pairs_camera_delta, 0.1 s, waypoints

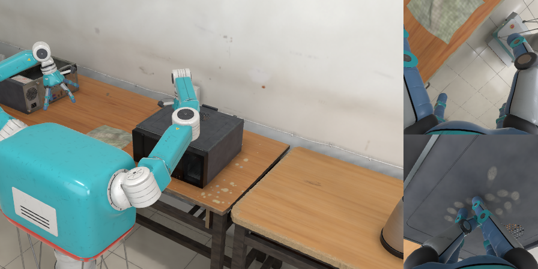R -78 -45 1895, 0 83 56, 52 -48 70, 0, tips 0 19 114, 12 0 130, 0 24 130, -16 0 131. L -581 -147 1894, 22 84 50, 83 11 -55, 125, tips 0 69 123, 96 0 108, 0 -69 123, -90 0 114. Camera 1137, 3 -85 -52

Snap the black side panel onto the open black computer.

R: position x=+0 y=+4 z=+2 rotation rx=+0.1 ry=+0.1 rz=-0.1 thumb thumb_x=+0 thumb_y=+4 thumb_z=-3 index index_x=+6 index_y=+0 index_z=+1 middle middle_x=+0 middle_y=-2 middle_z=+0 ring ring_x=-4 ring_y=+0 ring_z=+0 | L: position x=+0 y=+0 z=+0 grip=-1 thumb thumb_x=+0 thumb_y=-1 thumb_z=-1 index index_x=+0 index_y=+0 index_z=+0 middle middle_x=+0 middle_y=+1 middle_z=+0 ring ring_x=-4 ring_y=+0 ring_z=-4
